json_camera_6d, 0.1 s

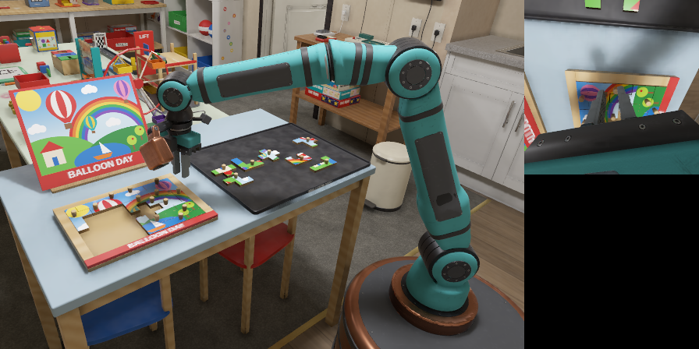R -220 -10 1103, -6 86 50, 83 32 -46, 22. Camera 1422, 6 -86 -50
{"arm": {"position": [-0.220, -0.010, 1.103], "rotation": [0.558, -0.388, 0.733, 0.828, 0.320, -0.460], "gripper": 0.022}}

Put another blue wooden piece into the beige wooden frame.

{"arm": {"position": [-0.160, -0.034, 1.160], "rotation": [0.864, -0.207, 0.458, 0.500, 0.458, -0.735], "gripper": 0.022}}
